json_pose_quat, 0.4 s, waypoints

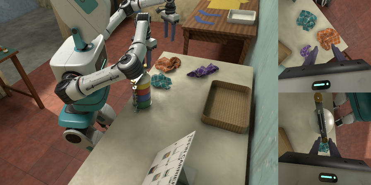R 370 72 241, 0 -1 -100, -79 61 0, 34. L 509 393 248, 0 0 -100, -59 81 0, 60. Base. Camera 455 -849 855, -11 74 -66, 99 9 -6
{"right": {"position": [0.370, 0.072, 0.241], "rotation": [0.001, 0.441, -0.897, 0.003], "gripper": 0.034}, "left": {"position": [0.509, 0.393, 0.248], "rotation": [0.002, -0.312, 0.950, -0.002], "gripper": 0.060}, "base": [0.000, 0.000, 0.000]}

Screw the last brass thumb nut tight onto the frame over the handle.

{"right": {"position": [0.370, 0.072, 0.240], "rotation": [0.001, 0.436, -0.900, 0.002], "gripper": 0.000}, "left": {"position": [0.509, 0.394, 0.248]}}
